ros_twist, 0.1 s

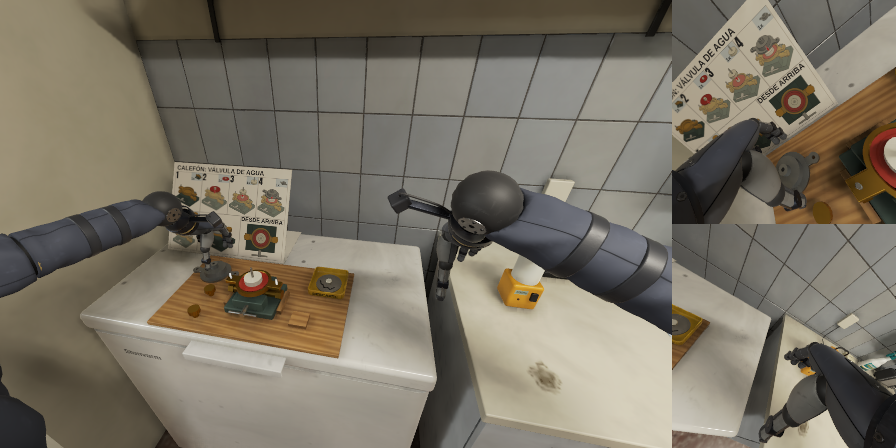R 560 5 222, 0 0 -100, 100 0 0, 96, tips 15 -12 123, 21 106 124, 4 106 125, -13 107 122, -28 104 102. L 541 575 101, 0 0 -100, -97 -23 0, 84, tips 15 3 124, 24 -96 126, 7 -96 126, -10 -40 66, -22 -39 60. Base. Camera 132 37 555, 78 35 -52, 40 -92 0

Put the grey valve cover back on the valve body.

right_twist: {linear: {x: 0.000, y: 0.000, z: 0.000}, angular: {x: 0.00, y: 0.00, z: 0.00}}
right_gripper: {position: 0.096}
right_thumb: {thumb_x: 0.000, thumb_y: 0.000, thumb_z: 0.000}
right_index: {index_x: 0.000, index_y: 0.000, index_z: 0.000}
right_middle: {middle_x: 0.000, middle_y: 0.000, middle_z: 0.000}
right_ring: {ring_x: 0.000, ring_y: 0.000, ring_z: 0.000}
right_little: {little_x: 0.000, little_y: 0.000, little_z: 0.000}
left_twist: {linear: {x: 0.020, y: 0.108, z: -0.078}, angular: {x: 0.00, y: 0.00, z: 0.00}}
left_gripper: {position: 0.084}
left_thumb: {thumb_x: 0.000, thumb_y: 0.000, thumb_z: 0.000}
left_index: {index_x: 0.000, index_y: 0.000, index_z: 0.000}
left_middle: {middle_x: 0.000, middle_y: 0.000, middle_z: 0.000}
left_ring: {ring_x: 0.000, ring_y: 0.000, ring_z: 0.000}
left_little: {little_x: 0.000, little_y: 0.000, little_z: 0.000}
cmd_vel: {linear: {x: 0.000, y: 0.000}, angular: {z: 0.00}}
